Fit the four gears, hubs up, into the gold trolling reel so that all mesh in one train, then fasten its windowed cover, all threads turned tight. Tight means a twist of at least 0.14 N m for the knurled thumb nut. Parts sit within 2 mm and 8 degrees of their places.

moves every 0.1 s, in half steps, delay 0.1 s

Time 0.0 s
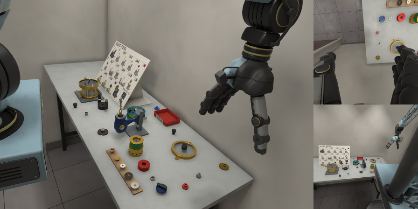C527 R559569373500600500457500590152t500408676i530590678m500590678r470590678e473430342

hold
Ri500503499r500503499
Ri500513494r500513494
Ri500520490r500520490
Ri500528483r500528483
Ri500522485r500522485
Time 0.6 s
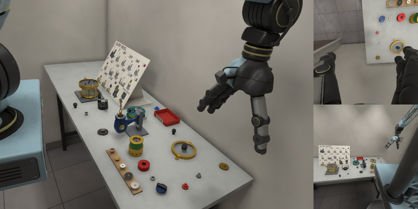C527 R559569373500600500457500590152t500408676i530605671m500590678r470605671e473430342

Ri500512491r500512491
Ri500506495r500506495
Ri500503497r500503497
hold
R495498503t500504500i500502498m500497500r500502498
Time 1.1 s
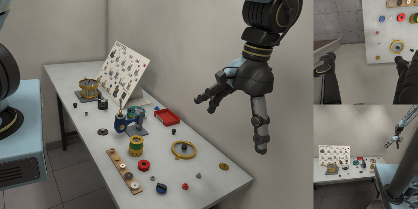C527 R559569373500600500457500590152t500407676i530622659m500590678r470622659e473430342

R490496508t500507500m500493500
R480494518t500510500m500490500
R468494528500498500500t500510500m500490500
R458512536500494500500t500510499m500490499
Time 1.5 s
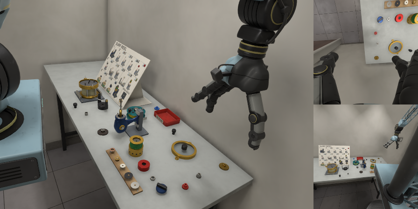C527 R556568376500600500457500590142t500416676i530622660m500581679r470622660e471429342

R453536539500494500500t500508499m500490499
R460570535500494500500t500507500m500489500
R470598527500494500500t500506500m500489500
R478616518500492500500t500507500m500489500
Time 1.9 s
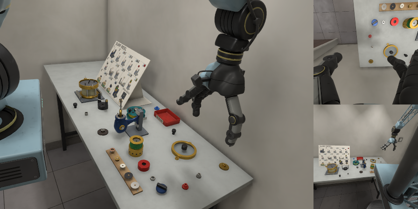C527 R548578384501600500453501588120t500425676i530622660m500568678r470622660e471429346

R485622513502492500500t500507500m500489500
R488622510502492500500t500508500m500489500
R490622508500492500500t500508500m500489500
R491616506500494500500t500509499m500488497
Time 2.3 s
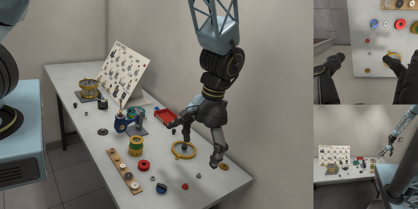C527 R545604386500600500448500585098t500433676i530622660m500555678r470622660e487439349

R493606507500494498500t500509499m500488492
R493588503500494498500t500509500m500488488
R493574503500494498500t500509500m500490485
R495556503500496498500t500509500m500490489
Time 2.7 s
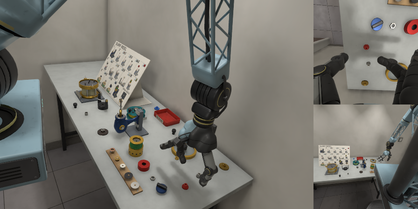C527 R543625388499600500444500583073t500443676i530622660m500539668r470622660e502451356

R498540502t500510496m500490494
R500522502500498500500t500511491m500490499
R500508500t500511486m500489500
Rt500511485m500495500
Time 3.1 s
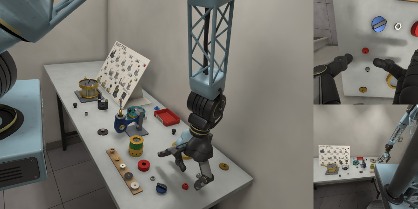C527 R543633388500600500442500582048t500456670i530622660m500527660r470622660e507457360

Rt500510490m500495500
Rt500509495
Rt500507499
Rt500506501
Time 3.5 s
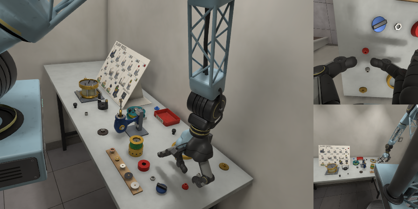C527 R543632388500600500442500582029t500468657i530622660m500521660r470622660e507457360

Rt500506501
Rt500506500
Rt500505500
Rt500500499m500499499
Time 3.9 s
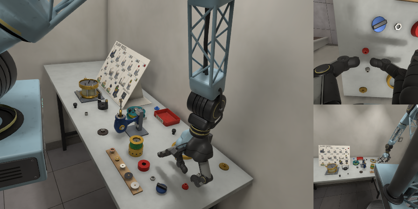C527 R543632388500600500442500582022t500475658i530622660m500520660r470622660e507457360

Rt500502498i500501499m500494497r500501499
R500508500t500502500i500503497m500499500r500503497
R498518500t500503499i500502498m500496499r500502498
R496528501t500506498i500499501m500492497r500499501
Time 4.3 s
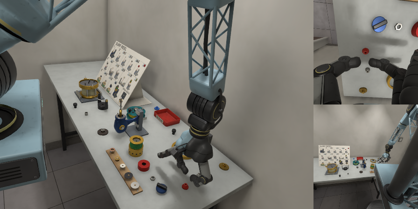C527 R543634388500600500442500582017t500477657i530621660m500517659r470621660e508457361

R496534501t500501501i500505496m500502501r500505496
R498534502t500500501m500505502
R500530500i500504496r500504496
R500520500
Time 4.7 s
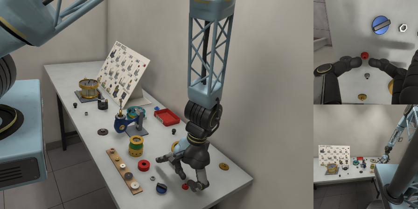C527 R542640388500600500442500582016t500479658i530623658m500518660r470623658e511462364

R500514500i500502498r500502498
Ri500504496r500504496
R500502500
hold
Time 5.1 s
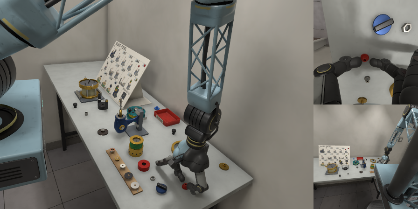C527 R542643388500600500442500582018t500478658i530622660m500520660r470622660e513464365

hold
Ri500503497r500503497
Rt500504500m500496500
Rt500505500m500495500
Rm500495500
Rt500504500m500495500
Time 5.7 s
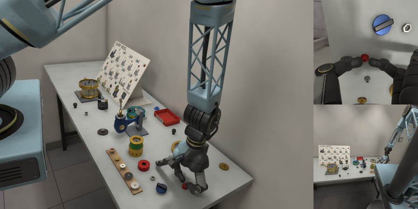C527 R542643388500600500442500582011t500481658i530621660m500516660r470621660e513464366

Rt500503500m500495500
Rt500503500m500495500
Rt500504500m500495500
Rt500501499i500503497m500497498r500503497
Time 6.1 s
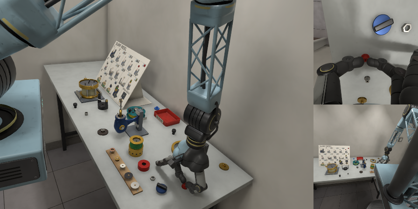C527 R542643388500600500442500582005t500484658i530621660m500512661r470621660e513464366

Rt500502497i500500499m500495496r500500499
Rt500503497i500495504m500493495r500495504
R500494500i500493505m500494496r500493505
R500484502t500505498i500494504m500493497r500494504
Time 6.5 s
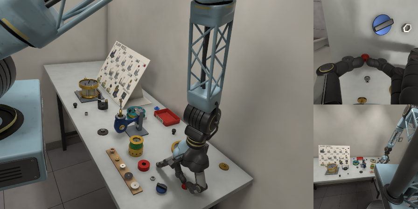C527 R542643388500600500442500582005t500483658i530615665m500512660r470615665e513464366

R494470507i500497502r500497502
R489456512i500499500r500499500
R483436521
R478420528
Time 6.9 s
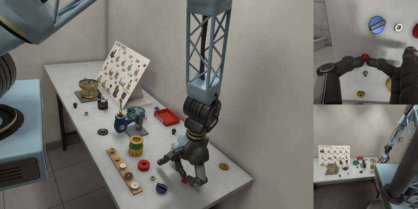C527 R541636390500600500442500582005t500484658i530604672m500512660r470604672e509460364

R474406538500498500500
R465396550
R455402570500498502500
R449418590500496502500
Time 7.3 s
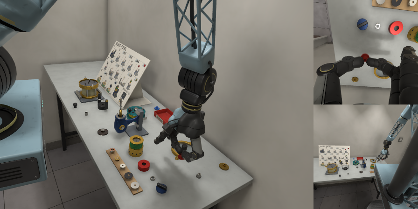C527 R534615399501600500442500581005t500484658i530602674m500512660r470602674e496446362

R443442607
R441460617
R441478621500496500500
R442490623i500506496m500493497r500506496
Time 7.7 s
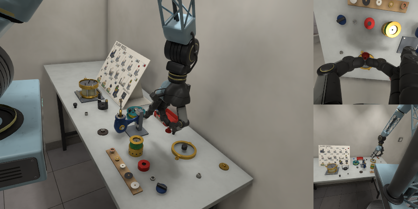C527 R523604422500600500440500580000t500486657i530602674m500508659r470602674e484439370

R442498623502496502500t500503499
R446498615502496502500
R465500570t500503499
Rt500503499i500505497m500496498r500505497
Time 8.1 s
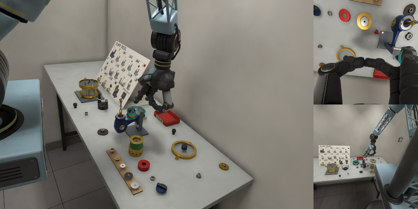C527 R511603446500600500438500578000t500487657i530603673m500507658r470603673e481441384

Rt500503499
Ri500503498m500496499r500503498
Rt500501500i500504497m500499500r500504497
Ri500505496r500505496
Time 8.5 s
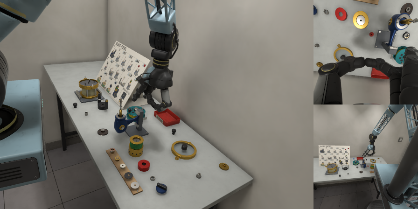C527 R511603447500600500438500578000t500487657i530606671m500507659r470606671e480441385

R494496499t500499500i500508495m500502500r500508495
R486494499t500495500i500511492m500507501r500511492
R474494499500510500500t500491501i500512490m500512501r500512490
R464498497500524500500t500492500i500510492m500511501r500510492
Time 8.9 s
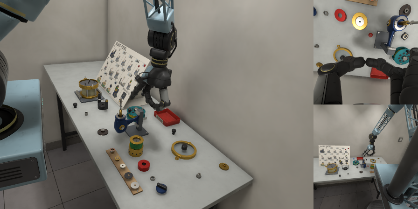C527 R509602447500600500438500579003t500485658i530616664m500511660r470616664e479441385

R464510499500540500500i500507494m500507500r500507494
R467522499500552500500
R478534500498564500500
R484538499498570500500i500501499r500501499
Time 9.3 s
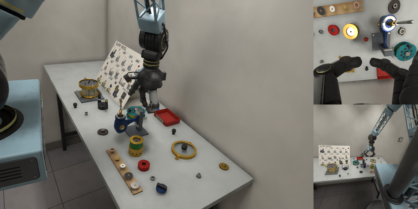C527 R502605447500600500466500594018t500478657i530624658m500520660r470624658e474439389

R488540500500574500500
R492542498500578500500
R496542497500578500500
R496542499500578498500
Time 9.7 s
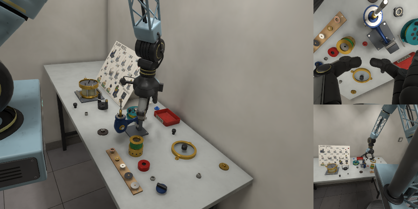C527 R500614447500600500521500598019t500478658i530623658m500520660r470623658e471442400

R496542499500574498500
R498542500500570500500
R500542500500564500500
R500542500500558500500
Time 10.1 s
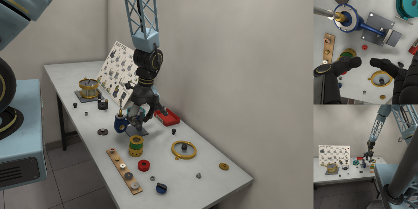C527 R499623446500600500568500573019t500478658i530623658m500520660r470623658e469447410

R498538500500542498500
R498532500500524498500
R498520498
hold
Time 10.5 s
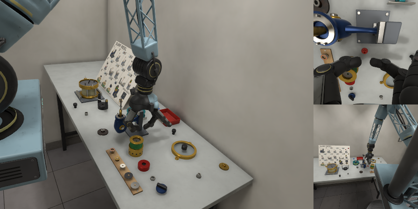C527 R499631447500600500585500552019t500478658i530623658m500520660r470623658e470453417

R500500500
R500500500500500500500
hold
R500510498
R500522498
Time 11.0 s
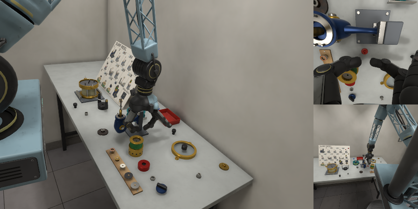C527 R499631447500600500585500552019t500478658i530623658m500520660r470623658e470454418

R500534498
R500540498
R500538498
R500532498
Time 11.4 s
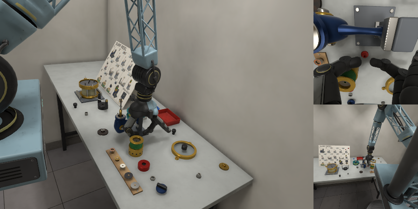C527 R499639446500600500585500552019t500478658i530623658m500520660r470623658e473459421

R500522498
R500512500
R500506500
hold
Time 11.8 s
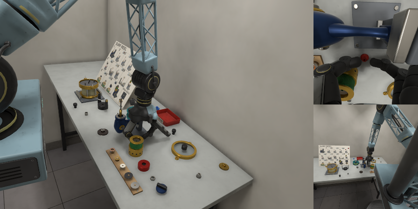C527 R499643446500600500585500552019t500478658i530623658m500520660r470623658e476462423

R500500500
hold
Rt500501500m500499500
Rt500505500m500496500
Rm500495500
Rm500495500
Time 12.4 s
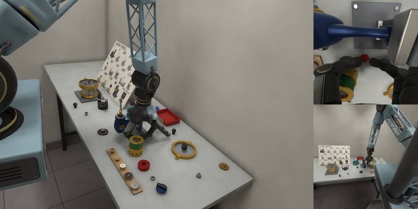C527 R499643446500600500585500552015t500480658i530623658m500518660r470623658e476463423

Rt500504500m500495500
Rm500495500
Rt500503500m500495500
Rt500501500m500498500
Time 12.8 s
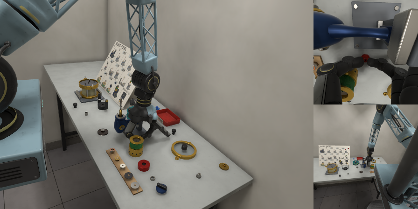C527 R499643446500600500585500552006t500484658i530623658m500512660r470623658e476463423

Rt500501499i500501499m500497498r500501499
Rt500503498i500497502m500495497r500497502
Rt500503497i500493506m500494496r500493506
R500492500t500505497i500491507m500493496r500491507
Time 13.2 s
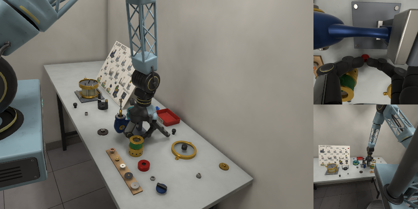C527 R499643446500600500585500552005t500484658i530620661m500512660r470620661e476463423

R500482500i500493505r500493505
R500466500i500494504m500493497r500494504
R500450500i500493504r500493505
R500430500500490500500i500493505r500492505
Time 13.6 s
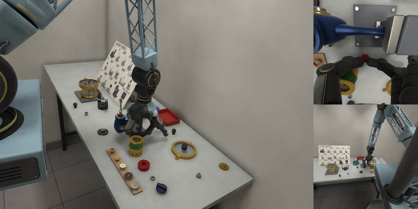C527 R499638446500600500585500552005t500484658i530611668m500512660r470611668e474460422

R500414500500478500500i500492505r500494503
R496400507500464500500r500499501
R492392519500450502500i500500499r500497501
R481402545498440502500i500500499
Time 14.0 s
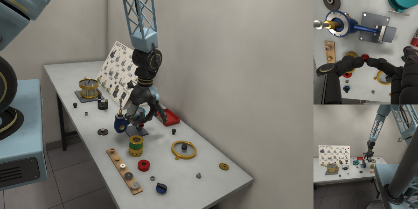C527 R498619447501600501573499568005t500484658i530602674m500512660r470606671e467447411

R473422574498432500500i500498501r500501499
R462450598500426500500i500494503
R458470608500424502500
R457486610500424502500
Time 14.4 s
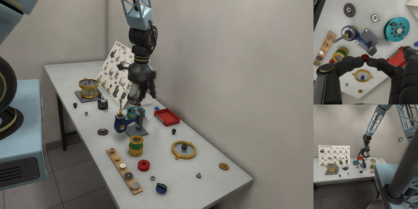C527 R492605463501600500531500595005t500484658i530599675m500512660r470601674e461440405

R455494611500422500500i500497501
R449500610500424500500
R447500608502426500500
R444500605502430500500
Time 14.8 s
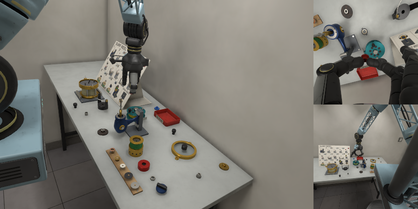C527 R482603486500600499476501597005t500484658i530595676m500512660r470602674e462446413

R438500602502436500500
R429500598502444500500
R424500595502452500500
R419500588500470500500
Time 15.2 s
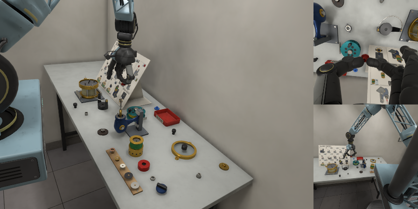C527 R469603508500600500436500576005t500484658i530595676m500512660r470602674e463454423

R416500583500488500500
R408502579502498500500
R406502573
R404506570
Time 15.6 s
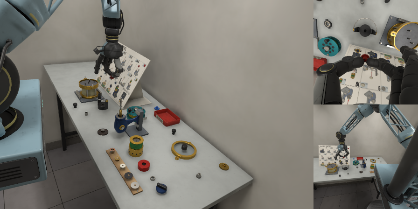C527 R451603525500600499429500570005t500484658i530595676m500512660r470602674e456462434

R406512571
R413522568
R422530564
R436536552
